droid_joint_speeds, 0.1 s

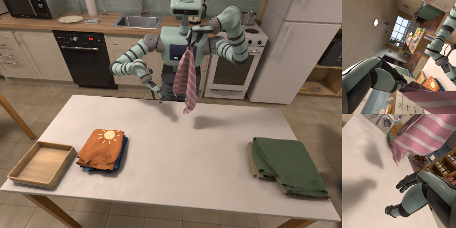R joints 60 54 -29 109 99 -83 26, 541 -128 961, 8 11 -99, 60 79 14, 45, tips 13 11 105, 17 69 105, 3 68 105. L joints 102 41 -22 77 125 -93 -3, 552 24 1283, 37 -40 -84, 2 91 -42, 0, tips 11 -36 104, 18 -38 104, 3 -37 105. Torso joints 186. Base. Camera 1323 -4 1610, -72 -4 -70, -8 100 2

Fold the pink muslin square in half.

[0.00, 0.00, 0.00, 0.00, 0.00, 0.00, 0.00, 0.44, 0.000, 0.000, 0.000, 0.000, 0.000, 0.000, 0.000, 0.000, 0.000, 0.00, 0.00, 0.00, 0.00, 0.00, 0.00, 0.00, 1.00, 0.000, 0.000, 0.000, 0.000, 0.000, 0.000, 0.000, 0.000, 0.000, 0.000, 0.000, 0.000, 0.00]
